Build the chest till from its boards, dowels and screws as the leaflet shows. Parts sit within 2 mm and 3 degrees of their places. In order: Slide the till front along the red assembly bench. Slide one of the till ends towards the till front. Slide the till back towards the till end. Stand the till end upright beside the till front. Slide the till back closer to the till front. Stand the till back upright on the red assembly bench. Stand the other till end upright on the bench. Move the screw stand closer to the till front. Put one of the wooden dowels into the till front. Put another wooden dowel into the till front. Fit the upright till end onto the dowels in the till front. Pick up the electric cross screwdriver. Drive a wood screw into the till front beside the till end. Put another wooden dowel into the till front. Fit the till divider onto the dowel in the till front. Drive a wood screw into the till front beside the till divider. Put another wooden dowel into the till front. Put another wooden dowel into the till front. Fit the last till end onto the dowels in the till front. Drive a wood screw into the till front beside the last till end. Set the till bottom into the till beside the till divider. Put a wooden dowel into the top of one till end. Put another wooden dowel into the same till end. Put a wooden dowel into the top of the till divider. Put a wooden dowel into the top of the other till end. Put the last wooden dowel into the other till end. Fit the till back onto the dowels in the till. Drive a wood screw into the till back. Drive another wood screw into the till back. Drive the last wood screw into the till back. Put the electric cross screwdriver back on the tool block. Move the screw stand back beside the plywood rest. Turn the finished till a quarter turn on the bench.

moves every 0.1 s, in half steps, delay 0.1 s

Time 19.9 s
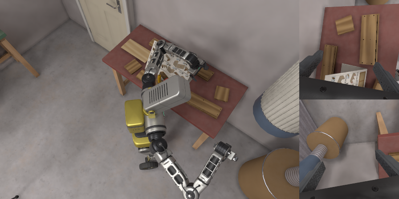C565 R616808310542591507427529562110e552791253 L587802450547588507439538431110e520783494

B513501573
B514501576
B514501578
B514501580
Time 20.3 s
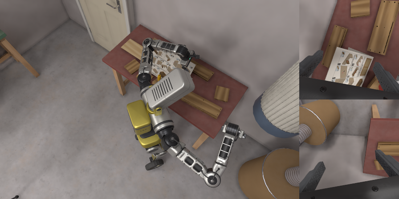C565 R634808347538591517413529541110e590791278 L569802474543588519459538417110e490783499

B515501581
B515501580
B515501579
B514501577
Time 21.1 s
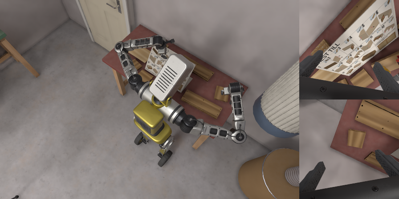C565 R638808420526591533404529497110e631791338 L523802503530588537501538408110e441783489

B510501557
B509500551
B508500544
R500500497 L503500500 B507500537
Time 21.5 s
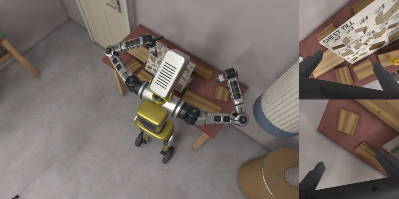C565 R632808444521591537406529481110e638791362 L504802507524588541516538409110e426783480

B506500529
B504500521
B502500514
R501500497 L502500499
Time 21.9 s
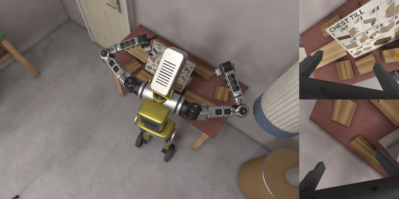C565 R628808453518591538408529475110e640791371 L497802508521588542522538410110e421783477

hold
R502500499
hold
hold
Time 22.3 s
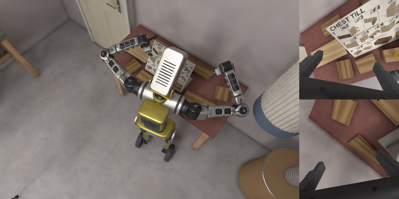C565 R628808453518591538408529475110e640791372 L497802508520588543523538410110e420783476

hold
R500508500e500508500 L500508500e500508500
R500524500e500524500 L500524500e500524500
R500538500e500538500 L500538500e500538500
R500548500e501544497 L500548500e499544498
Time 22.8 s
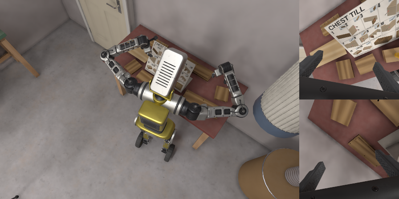C565 R628811453518591538408529475110e640794372 L497806508521588543523538410110e420785476

R500554500e500546496 L500554500e496546498
R500544500e499542498 L500544500e499542498
R500534500e500536500 L500536500e500536500
R500534500e500534500 L500534500e500534500
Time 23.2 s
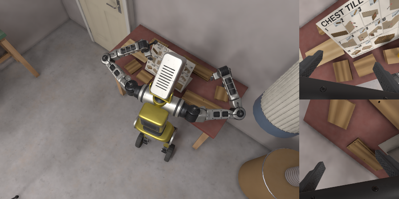C565 R628823453518591538408529475110e640805371 L497818508521588543523538410110e420797476

R500532500e501532502 L500530500e500532500
R500520500e500528504 L500518500e504528502
hold
hold
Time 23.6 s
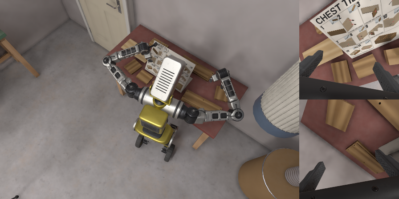C565 R628827453518591538408529475110e640811372 L497822508520588543523538410110e420803476

hold
L500502500
R500502500500500500460
R495516496496506505460
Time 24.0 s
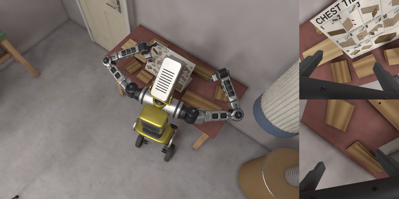C565 R628827453518591538408529475109e640811372 L497822508520588543523538410110e420802476

R488542488489516513460
R477582477477530523480
R466618462466546532500
R459632455458556535500
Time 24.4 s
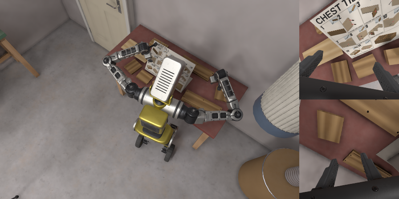C565 R624841449511597523402514489050e640813372 L497822508521588543523538410110e420802476

R457628449454560532500
R457616449451560527500
R457602451448558522500
R464578459454548513500
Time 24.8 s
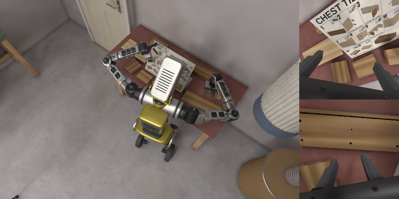C565 R614871437488598482408495539050e637825377 L497822508520588543523538410110e420802476

R474552472467534508500
R485528483480518505500
R494510494492506502500
hold
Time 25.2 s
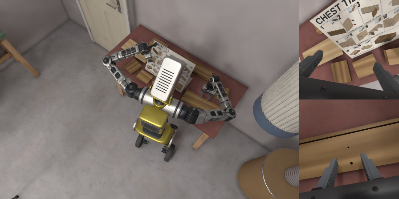C565 R610878433479593468416500554050e636829379 L497822508520588543523538410110e420802476

hold
R501506497
R499518494
R494532490e501502490
R490540487
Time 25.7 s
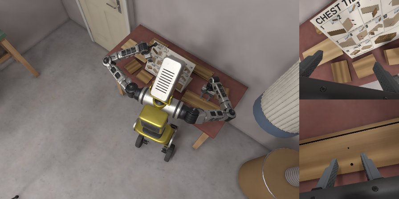C565 R610881432480593469416500554050e636830378 L497822508521588543523538410110e420802476

R493538488
R498532492
R498526497
R495522496
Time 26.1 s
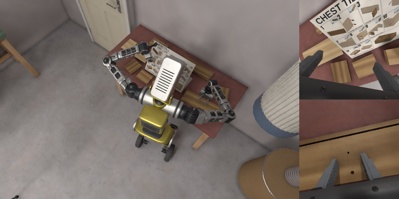C565 R609888430480593469416500554050e635831377 L497822508520588543523538410110e420802476

R487524487500502500500
R475526473500504500500
R458524453497504502500
R446524437495506503500
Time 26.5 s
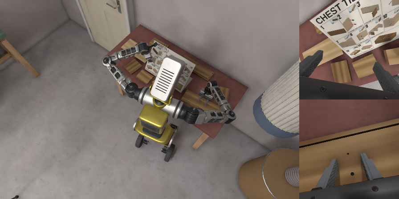C565 R607888429481594471416500555050e636831375 L496822508521588543523538410110e420802476

R445524432497506502500
R447522431497506502500
R501500502500500500500 L503500501
hold
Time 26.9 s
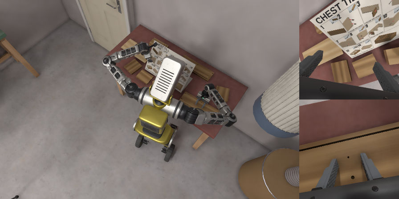C565 R601888422480594471418500557049e636831370 L496822508521588543523538410110e420802476

hold
hold
hold
R500496500502500499500
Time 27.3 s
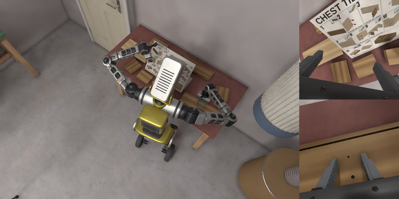C565 R601888422480594471418500557050e636831370 L497822508521588543523538410110e420802476

R500490500505500497500
R500488500515500491500
R502492499526500482500
R502502499532500476500
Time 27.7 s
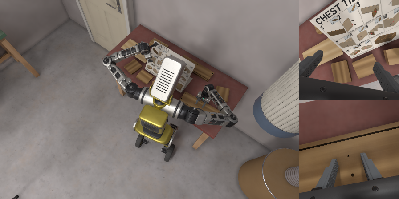C565 R602886422485597479418499557050e637829368 L497822508521588543523538410110e420802476

R502508499533500478500
R500516500524500486500
R501522502512500493500
R501522502
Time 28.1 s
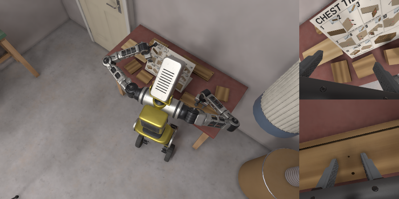C565 R602889422499600500418499557050e637826359 L497822508521588543523538410110e420802476

R499520498
R490522487500502500500
R479524473498504501500
R463526454498504504500
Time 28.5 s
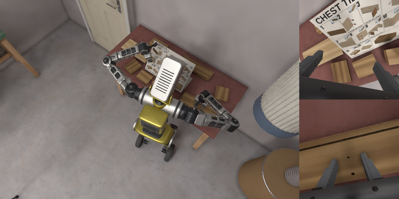C565 R601889422501600502418500558049e637826359 L497822508521588543523538410110e420802476

R457528449497504502500
R453528442496506505500 L503500501
R451528438494506506500
R460528449494504506500
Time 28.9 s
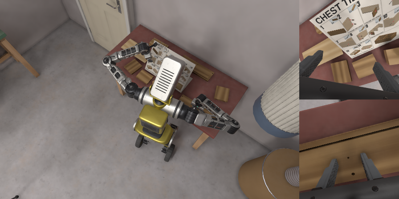C565 R593889413502600503420500560050e637825355 L496822508521588542523538410110e420802476

R476528468
hold
R491528485494502506500
hold
hold
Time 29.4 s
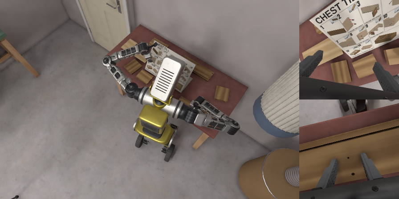C565 R590889409502600503421500561050e636825354 L496822508521588543523538410110e420802476

R491524485492502507500
R489518486487502510500
R493508488485502514500
R503498501485502514500
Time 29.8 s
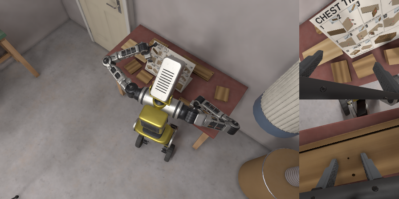C565 R589889408498600498421500561050e636826354 L496822508521588543523538410110e420803476

R512484512486502511500
R522470524491500508500
R531464535
R542466542500498500500
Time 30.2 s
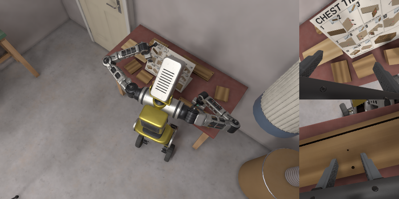C565 R594883413491599490421499562050e637825358 L497822508521588543523538410110e420802476

R566474551502492499500
R590482560504488500500
R609494570506484499500
R623504576507480496500e503498533
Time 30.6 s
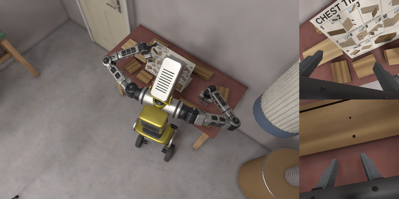C565 R613879426492599492416498555050e638824362 L497822508521588543523538410110e420802476

R631508578507478496500
R632508577507478496500
R627506575507478496500
R617504570507478496500
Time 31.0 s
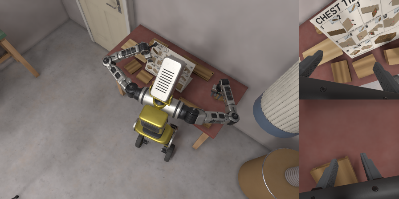C565 R641880443494600495408497540050e638825374 L497822508520588543523538410110e420802476

R591504555506484494500
R564504536504490495500
R534502517502494496500
hold
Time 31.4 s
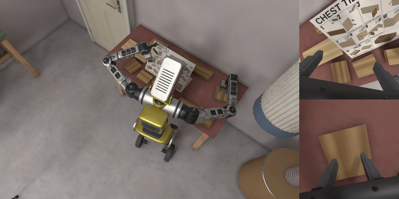C565 R656881452496600498405497531050e636826384 L497822508520588543523538410110e420802476

hold
hold
hold
hold
R501510502
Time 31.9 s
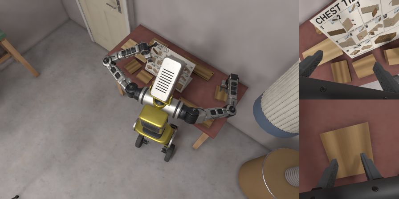C565 R656881452497600498405498531050e636826384 L497822508521588543523538410110e420802476

R500520504502500499500
R499532505502500496500
R498538504502498496500
R499536503
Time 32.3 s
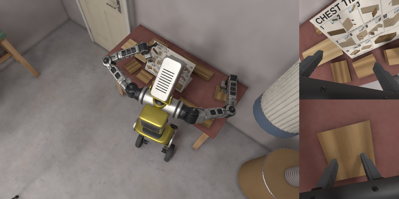C565 R656886453499600499405499531050e635828384 L497822508521588543523538410110e420802476

R501530502502500499500
R500522500
R498528497498498501500
R490528492498488501500
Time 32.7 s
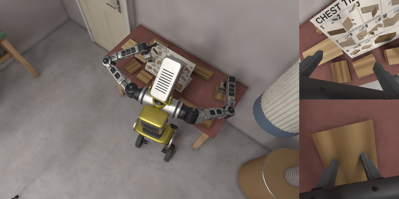C565 R656889453500600501405500530050e635829384 L496822508521588543523538410110e420802476

R482528485498478501500
R468528475497468502500
R462528467497462502500
R464528471498460501500
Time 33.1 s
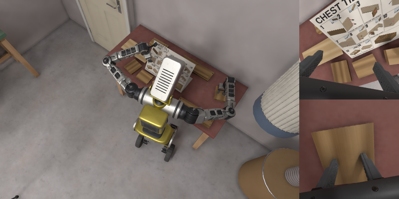C565 R652889451500600501401500513050e636829379 L496822508521588543523538410110e420802476

R464526471497460502500e505496474
R460526468496458500500
R463526469496458500500
R464528471497460502500
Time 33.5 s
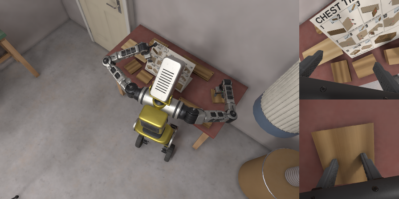C565 R644889446500600501401500483049e637827373 L496822508521588543523538410110e420802476

R461528470497458502500
R459528471498458501500
R458526469497460499500
R456526466496458500500
